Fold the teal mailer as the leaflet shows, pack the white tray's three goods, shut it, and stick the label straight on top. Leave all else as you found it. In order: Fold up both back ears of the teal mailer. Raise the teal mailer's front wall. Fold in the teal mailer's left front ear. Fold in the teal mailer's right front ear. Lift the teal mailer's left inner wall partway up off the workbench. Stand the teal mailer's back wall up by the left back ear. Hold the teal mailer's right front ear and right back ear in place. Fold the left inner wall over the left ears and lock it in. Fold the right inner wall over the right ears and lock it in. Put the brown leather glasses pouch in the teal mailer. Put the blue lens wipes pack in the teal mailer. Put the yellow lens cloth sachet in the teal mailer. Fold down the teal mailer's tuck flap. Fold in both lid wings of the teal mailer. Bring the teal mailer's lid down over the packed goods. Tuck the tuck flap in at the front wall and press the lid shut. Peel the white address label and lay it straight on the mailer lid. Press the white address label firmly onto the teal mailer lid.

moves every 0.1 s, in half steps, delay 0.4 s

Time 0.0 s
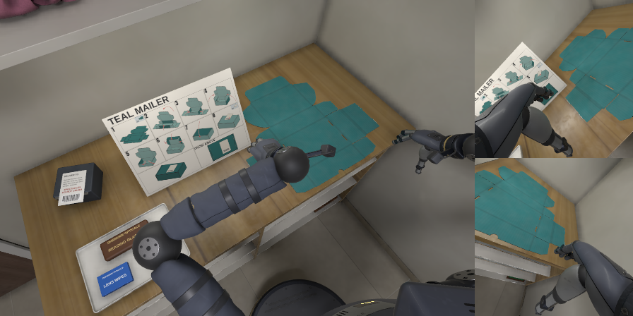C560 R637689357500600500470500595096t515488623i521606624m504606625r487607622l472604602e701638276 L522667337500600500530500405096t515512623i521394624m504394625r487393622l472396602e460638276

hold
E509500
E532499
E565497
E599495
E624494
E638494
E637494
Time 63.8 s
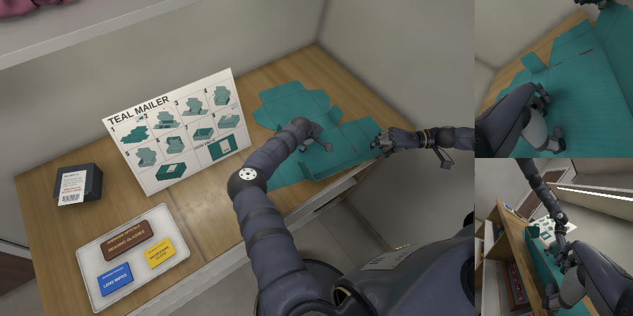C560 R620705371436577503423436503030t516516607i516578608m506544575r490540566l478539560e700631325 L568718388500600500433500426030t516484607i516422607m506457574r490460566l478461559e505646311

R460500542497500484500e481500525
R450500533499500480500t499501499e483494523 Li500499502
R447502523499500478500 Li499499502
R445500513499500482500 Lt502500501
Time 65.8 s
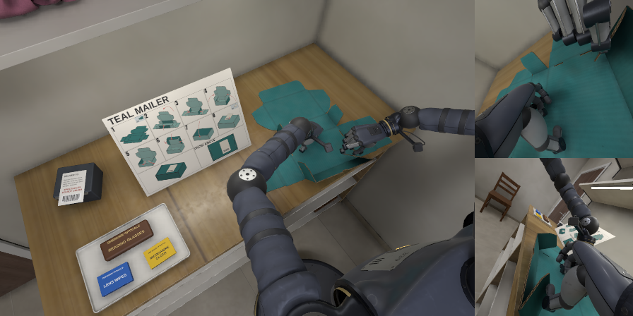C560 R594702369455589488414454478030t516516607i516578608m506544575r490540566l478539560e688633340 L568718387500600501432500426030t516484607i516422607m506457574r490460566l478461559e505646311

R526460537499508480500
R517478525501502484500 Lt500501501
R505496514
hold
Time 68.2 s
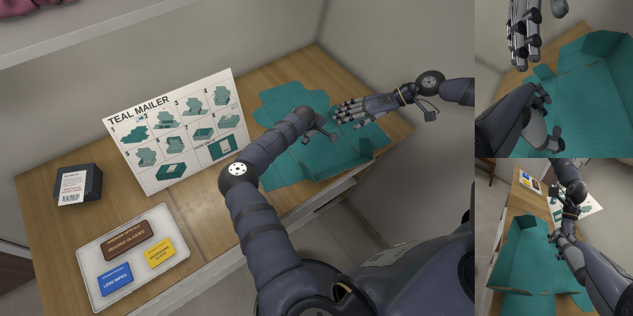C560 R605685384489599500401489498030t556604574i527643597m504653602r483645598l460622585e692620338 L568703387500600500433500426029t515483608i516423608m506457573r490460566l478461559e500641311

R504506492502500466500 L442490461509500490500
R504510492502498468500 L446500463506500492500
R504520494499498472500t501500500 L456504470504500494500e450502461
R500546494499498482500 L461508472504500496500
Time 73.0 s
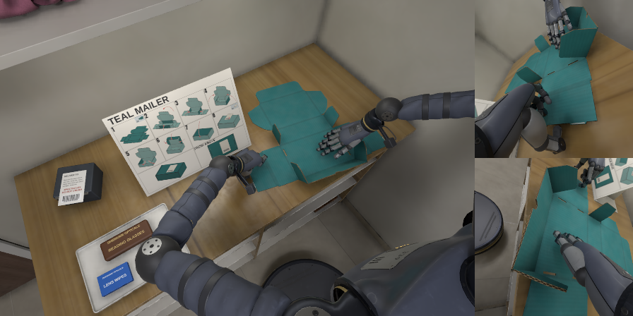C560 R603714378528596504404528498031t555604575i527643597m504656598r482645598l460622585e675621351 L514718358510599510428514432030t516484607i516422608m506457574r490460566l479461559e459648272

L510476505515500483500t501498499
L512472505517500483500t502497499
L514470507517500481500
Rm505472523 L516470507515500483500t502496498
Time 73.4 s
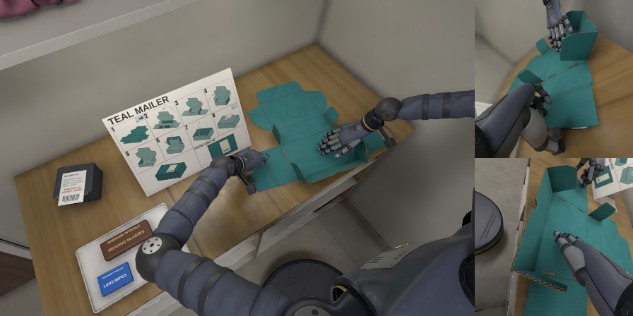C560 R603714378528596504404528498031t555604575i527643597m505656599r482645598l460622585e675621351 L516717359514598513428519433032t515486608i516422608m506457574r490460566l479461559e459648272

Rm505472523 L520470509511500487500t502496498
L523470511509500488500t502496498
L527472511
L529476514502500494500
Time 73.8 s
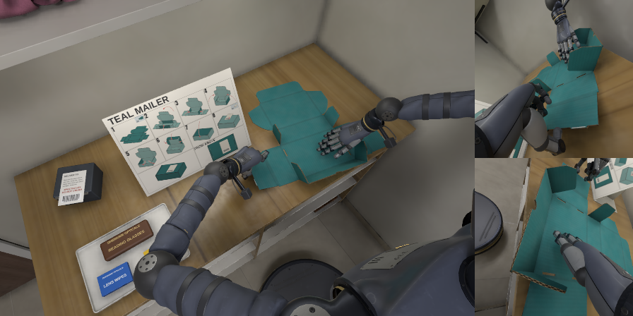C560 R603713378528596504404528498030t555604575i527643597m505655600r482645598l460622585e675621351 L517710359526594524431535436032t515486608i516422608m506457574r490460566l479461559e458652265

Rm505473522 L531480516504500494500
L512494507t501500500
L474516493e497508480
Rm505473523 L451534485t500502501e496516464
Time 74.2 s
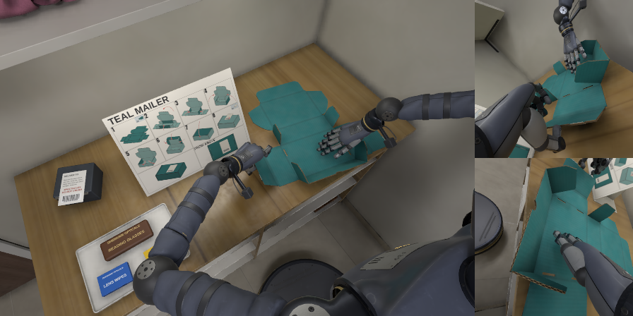C560 R603713378528596504404528498030t555604575i527643597m505654600r482645598l460622585e675621351 L520703360531590529434543438028t516482606i516422608m506457574r490460566l479461559e458654262

L451544485502500498500t499502501e504530466
Rm505473523 L468540490502500496500e507528476
R514532493 L486520499t499501500e505512488
Le502502498
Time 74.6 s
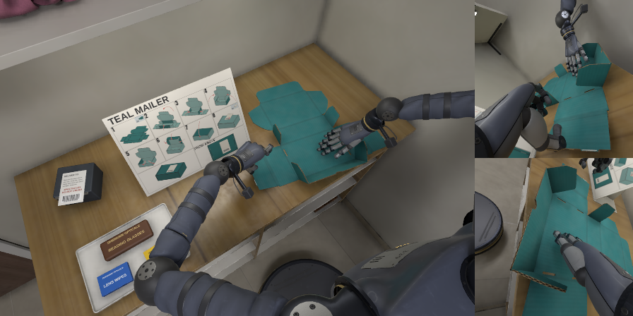C560 R603713378527596504404527498030t555604575i527643597m505655600r482645598l460622585e675621351 L519703360533589531435545439027t517482606i516422608m506457574r490460566l479461559e458654262

R516532493
Rm505472523
hold
L502506504
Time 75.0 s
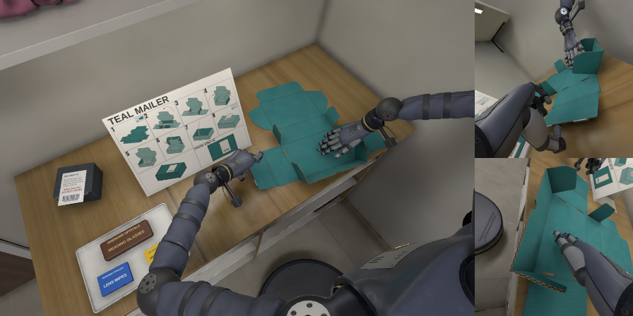C560 R603713378527596504404527498030t555604575i527643597m505655600r482645598l460622585e675621351 L513709357535588532436547440029t516484607i516422608m506457574r490460566l479461559e459659257

L508520504500500500500
R516532493m505471523 L516532507502500498500
L533524514504500494500
Rm504471523 L551506521506500494500
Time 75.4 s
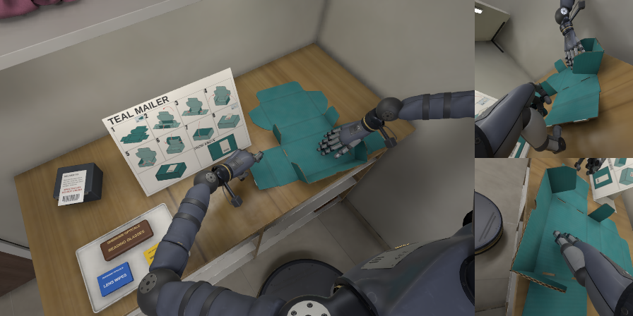C560 R603713378527596504404527498030t555604575i527643597m505655600r482645598l460622585e675621351 L513709357535588532436547440029t516484607i516422608m506457574r490460566l479461559e459659257

Rm504471523 L555492523506500494500
L549484521504500494500
L537472518
L531466516498500500500e487466527
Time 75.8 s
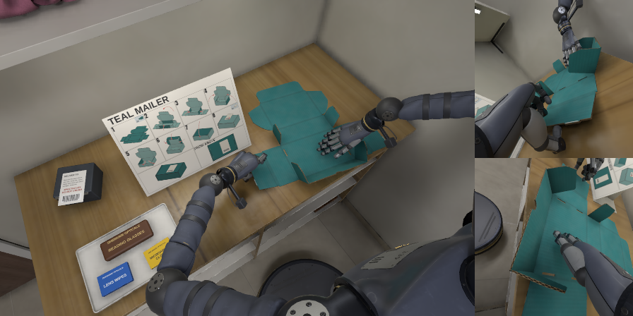C560 R603713378527596504404527498030t555604575i527643597m505654601r482645598l460622585e675621351 L518713359537586534437550441029t516484607i516422608m506457574r490460566l479461559e462664257

L527462513494500506500e478446535
L523460513491500510500t501500500e478436539
L521460513491500510500e482434539
L519458513494500508500e486436537
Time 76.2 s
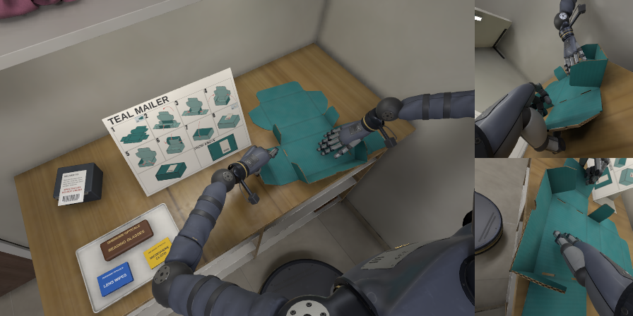C560 R603713378527596504404527498030t555604575i527643597m504654601r482645598l460622585e675621351 L527708362539584536438554442030t515484607i516422608m506457574r490460566l479461559e464665261

Rm504471523 L523454513496498502500e490448530
L527452515500498498500l500500501e497460526
L537454518504500494500e503474524
L549460523509500490500e510486529
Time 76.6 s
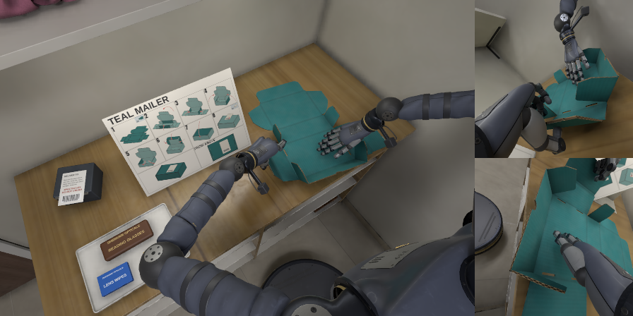C560 R603713378527596504404527498030t555604575i527643597m504654601r482645598l460622585e675621351 L532700364534588532435547440030t516484607i516422608m506457574r490460566l479461559e460652269

L561472525509500488500t501498499e518492535
L569482530509500490500e526490545
L572494532506500492500e533470560
L571504530504500494500t501496498e540434576
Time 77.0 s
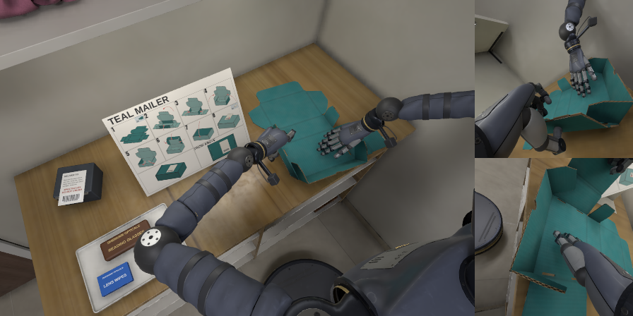C560 R603713378527596504404527498030t555604575i527643597m504654601r482645598l460622585e675621351 L539690367536587533436549440031t516485608i516422608m506457574r490460567l479461560e459643275

L559514529t502495497r500501499e542436570
Rm505470523 L539522522e536470546
L496510506t502495497m500501498e498514494
L452492489t502494496e461568436
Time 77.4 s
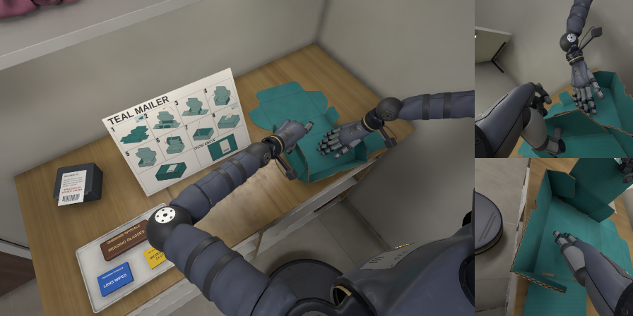C560 R603713378527596504404527498030t555604575i527643597m504654601r482645598l460622585e675621351 L554686372542582538439557444032t515486608i516422608m506456575r490459566l479461560e465640285

L415488475
Rm504470523 L396492466t502497498m501502498
L392504464t501500499m501503498
L396514464
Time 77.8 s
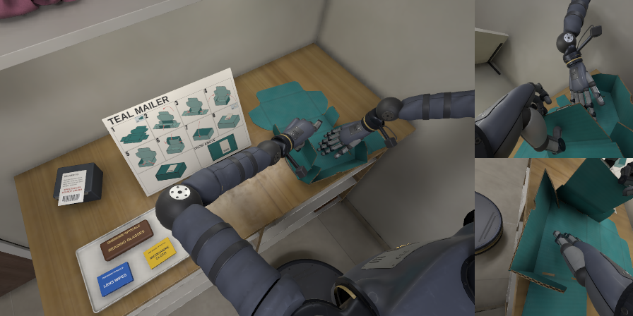C560 R603713378527596504404527498030t555604575i527643597m505654601r482645598l460622585e675621351 L558687374542582539439557445031t516484607i516422608m506455576r490460566l479461560e470632294

L400516467t499504501m500501500e478530417
L411512471m499499501e482514433
Rm504471522 L447508483t499503501
L482506497
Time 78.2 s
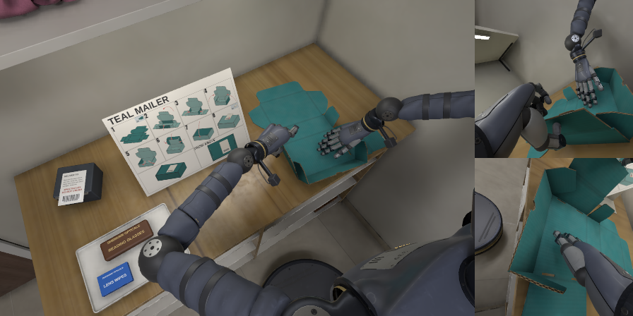C560 R603713378527596504404527498030t555604575i527643597m504654601r482645598l460622585e675621351 L537685366542582539440557444025t517480605i516422608m507457574r490460566l479461560e460650272

hold
hold
Rm504472522
hold
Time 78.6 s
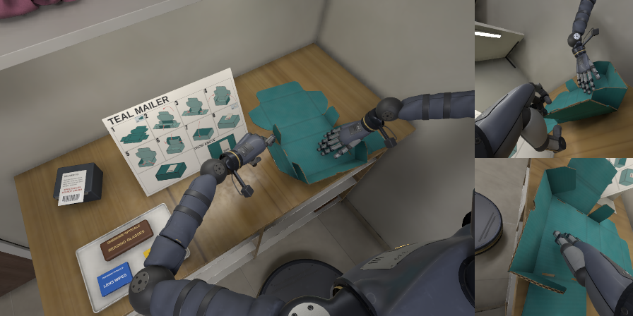C560 R603713378527596504404527498030t555604575i527643597m504653602r482645598l460622585e675621351 L522687360542582539440557444029t516483607i516422608m506457574r490460566l479461560e457654258

hold
L502504506
hold
Rm504473522
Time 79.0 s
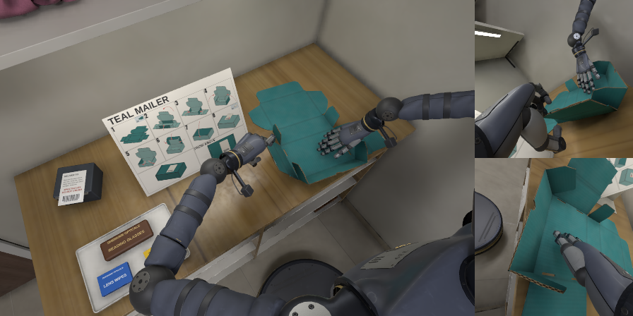C560 R603713378527596504404527498030t555604575i527643597m504654601r482645598l460622585e675621351 L522687360542582539440557444029t516483607i516422608m506456574r490460566l479461560e457654258

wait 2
L503464512t501492500i501508500
L509432521500500502500t500494500i500502500l500500499
L514448533499504516500t500490498i501509497m501500498r500499498l500500498
L522484543498508530500t500497500i500505500m501500500r500499500l500500499e502442566
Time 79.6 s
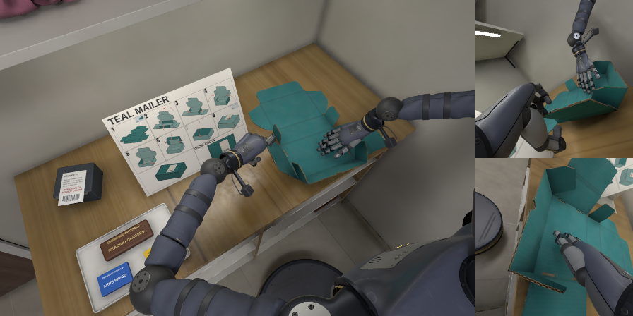C560 R603713378527596504404527498030t555604575i527643597m504654601r482645598l460622585e675621351 L522687360542582539440557444029t516483607i516422608m506456574r490460566l479461560e457654258

Rm505473522 L525506555498508536500t500501500r500500501
L527516562498508538500t500502501i500503502m500500501
L531520564498510538500t500499500
L531520564498510538500t500496500i500502500
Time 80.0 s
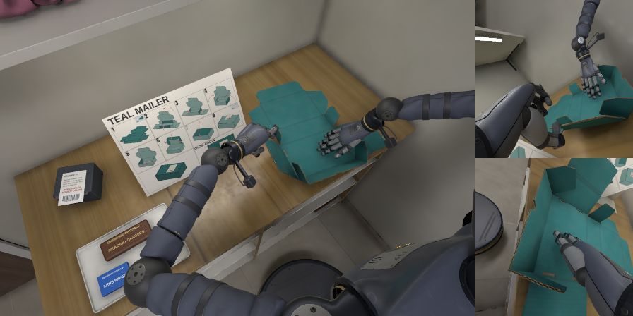C560 R603713378527596504404527498030t555604575i527643597m504654601r482645598l460622585e675621351 L524678363539584538437554445020t517477606i517427607m506456574r490460565l478461559e455647263

L531520564498508536500t501497499i501504499
L531522562498508536500t501490496i502511495m500500497r500500498l501500499
L529526560498510538500t500499499i500502499m499500500r500500499l501500500
L525532555498508536500t500500501i499497501m500500501r500499500l500500501e567476566
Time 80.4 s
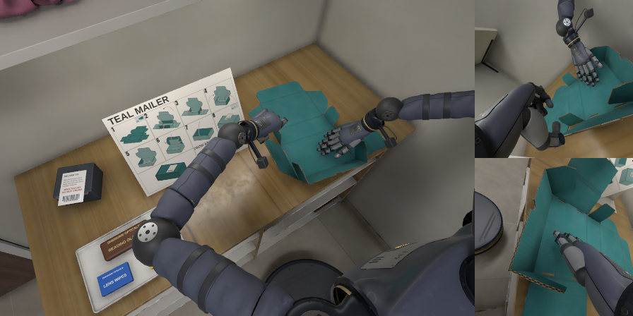C560 R603713378527596504404527498030t555604575i527643597m504654601r482645598l460622585e675621351 L529680375517592535421534449017t517476607i517433608m507456574r490460566l478461559e461638281

L514556547501506522500m500500502r500500501l500500501e554504543
L502578536501502510500
L495576526500500502500
L493556520
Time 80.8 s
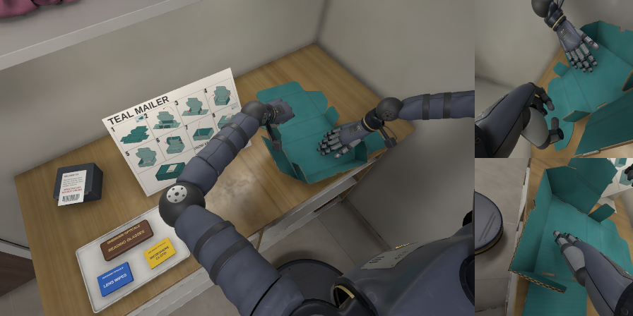C560 R603713378527596504404527498030t555604575i527643597m504654601r482645598l460622585e675621351 L534685388493594533411509455005t517469604i519440605m506456572r490460565l479461558e473632297

L495544518
L495538518
L497524512
hold
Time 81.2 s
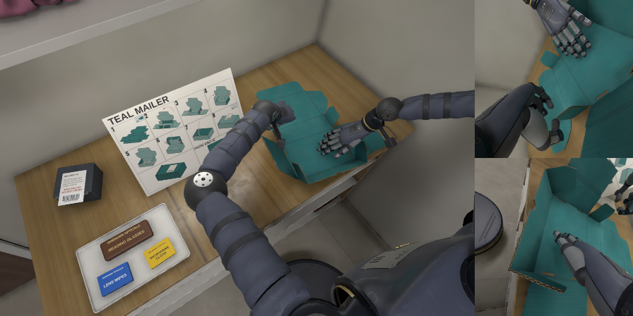C560 R603713378527596504404527498030t555604575i527643597m505654600r482645598l460622585e675621351 L535698395484593534410500457012t517472606i517434608m506457574r490460566l479461559e483637304

hold
Lt500496500i500504500
Lt500495500i500505500
hold
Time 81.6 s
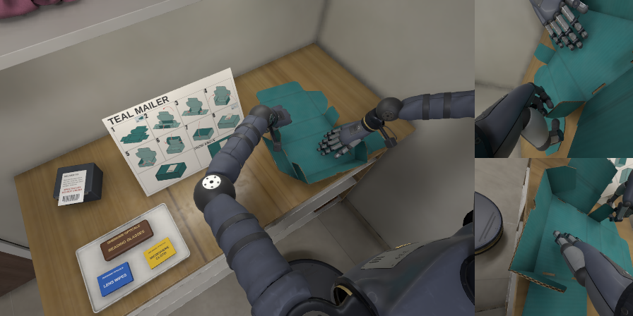C560 R603713378527596504404527498030t555604575i527643597m505655600r482645598l460622585e675621351 L534706398484593534410500457012t517472606i517434608m506457574r490460566l479461559e487642305

Li501505500
Li500505500
Lt500499500i500505500
Lt500498500i500505500
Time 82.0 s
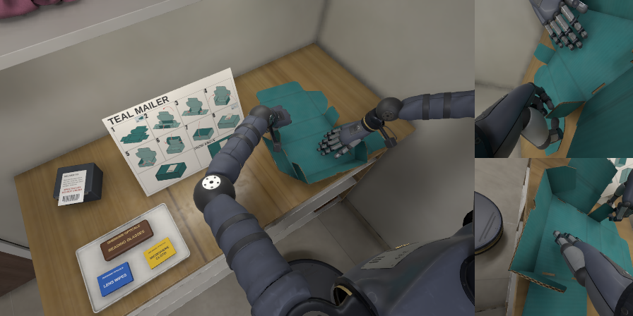C560 R603713378527596504404527498030t555604575i527643597m505655600r482645598l460622585e675621351 L534705398484593534410500457006t517468607i518438608m506457574r490460566l479461559e487642305

Lt501497500i501505500
Rm504473523 Lt501497500i501505500
Lt500497500
Lt500497500
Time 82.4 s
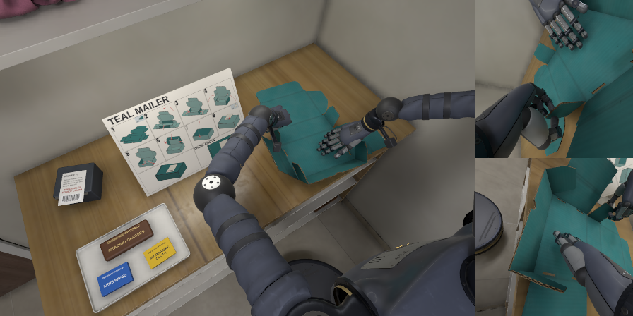C560 R603713378527596504404527498030t555604575i527643597m505655600r482645598l460622585e675621351 L534705398484593534410500457002t517466607i518443608m506457574r490460566l479461559e487642305

Lt500497497i500504497
Rm504472523 Lt501489492i502512491m500500497r500500497l500500498
Lt503481486i505519485
Rm504471523 Lt503480486i505520484m500500497r500500497l501500497
Lt503479486i505521484m500500497r500500497l501499497
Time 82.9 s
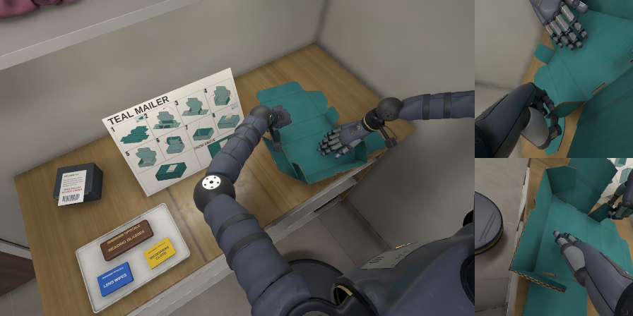C560 R603713378527596504404527498030t555604575i527643597m504655600r482645598l460622585e675621351 L534705398484593534410500457000t517464607i519447609m506457574r490460566l479461559e487642305

Rm504472523 Lm500500497r500500497
Rm504471523 Lm500500497r500500497l500500498
Lm500500497r500500497l500500498
hold
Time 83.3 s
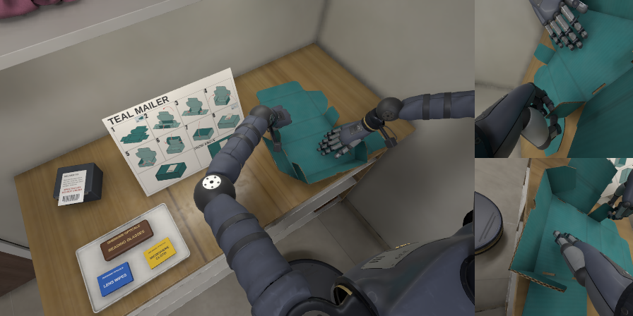C560 R603713378527596504404527498030t555604575i527643597m505655600r482645598l460622585e675621351 L535706398484593534409500458000t518462605i519448608m506456572r490460563l479461557e487642305

L498500498m500500497r500499497l500499498
Rm503471523 L500494492
L505492486m500500497l500499498
L507490482i505521482m500499498r499499499
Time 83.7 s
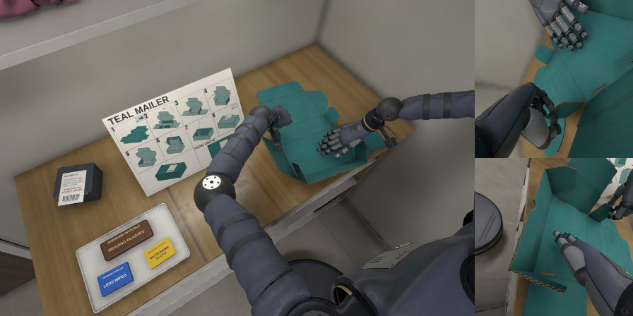C560 R603713378527596504404527498030t555604575i527643597m505654601r482645598l460622585e675621351 L535705398485593534409501458000t518462606i519448608m507456567r491460560l479460554e487642305

L507488478e478476493
L509488474e478478493
L514490471m500499499r500499499l500499499
L516492469
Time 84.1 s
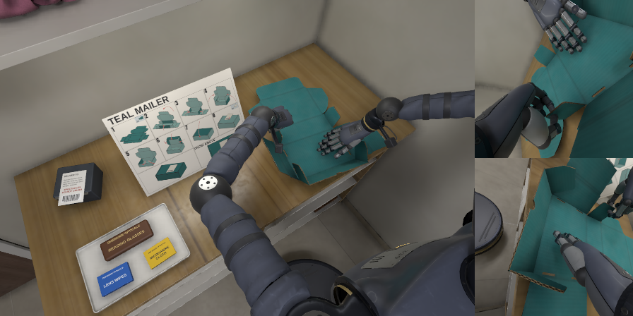C560 R603713378527596504404527497030t555604575i527643597m505654601r482645598l460622585e675621351 L536704396484593534409500458000t518462606i519448609m507456564r491459557l479459552e485641304

L518496465
Rm498471523 L520502463
Rm497471523 L520512463
L520520463
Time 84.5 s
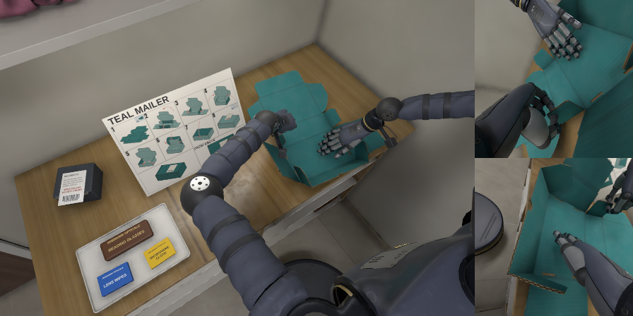C560 R603713378527596504404527497030t555604575i527643597m509654601r482645598l460622585e675621351 L538702390484592535410500457000t518462606i519448609m507455563r490458556l478458551e481638302

Rm496471523 L518528465
Rm496471523 L516534467
Rm495471523 L511538473e496512494
Rm495471523 L509538480
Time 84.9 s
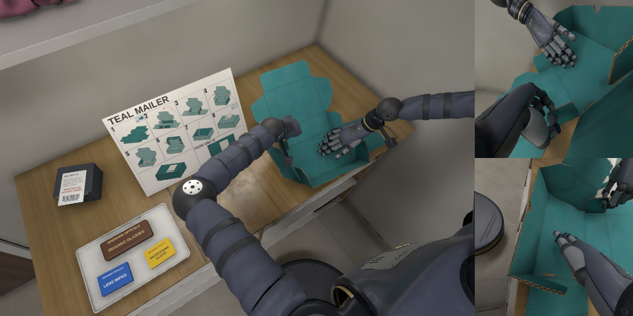C560 R603713378527596504404527496030t555604575i527643597m510654601r482645598l460622585e675621351 L541701382484592535410501457000t517462606i519448609m507455563r490458556l478458551e477636299

Rm494471523 L505536486
Rm494471523 L502534492
L500532498
L496532504
